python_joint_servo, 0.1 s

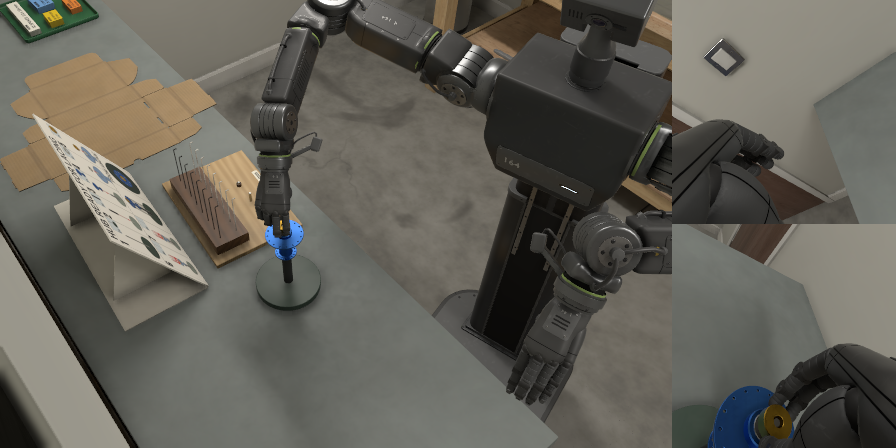R joints -15 106 2 111 113 -38 -22, 462 -366 197, -1 -1 -100, 81 58 -1, 18, tips 12 25 104, 20 56 105, 5 55 104, -8 34 53, -17 33 48. L joints 129 43 -114 107 85 -68 64, 545 158 347, 0 0 -100, -100 0 0, 81, tips 13 10 103, 18 -89 104, 3 -90 105, -11 -90 102, -24 -88 86. Torso joints 784. Base. Camera 1061 201 1155, -52 -39 -76, -60 80 0
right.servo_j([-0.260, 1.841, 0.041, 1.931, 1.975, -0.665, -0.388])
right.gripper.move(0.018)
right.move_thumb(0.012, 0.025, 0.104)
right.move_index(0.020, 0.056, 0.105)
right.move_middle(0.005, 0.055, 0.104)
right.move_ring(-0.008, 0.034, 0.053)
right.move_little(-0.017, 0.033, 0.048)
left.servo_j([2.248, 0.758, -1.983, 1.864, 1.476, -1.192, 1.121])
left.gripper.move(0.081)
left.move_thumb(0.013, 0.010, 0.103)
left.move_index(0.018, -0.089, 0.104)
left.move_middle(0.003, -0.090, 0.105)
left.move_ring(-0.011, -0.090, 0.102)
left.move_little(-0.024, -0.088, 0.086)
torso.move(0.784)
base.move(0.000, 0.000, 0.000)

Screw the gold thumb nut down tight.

right.servo_j([-0.225, 2.115, -0.161, 2.069, 1.629, -0.359, 0.379])
right.gripper.move(0.003)
right.move_thumb(0.014, 0.037, 0.100)
right.move_index(0.019, 0.049, 0.103)
right.move_middle(0.004, 0.050, 0.102)
right.move_ring(-0.009, 0.034, 0.051)
right.move_little(-0.017, 0.033, 0.046)
left.servo_j([2.246, 0.755, -1.984, 1.858, 1.476, -1.190, 1.118])
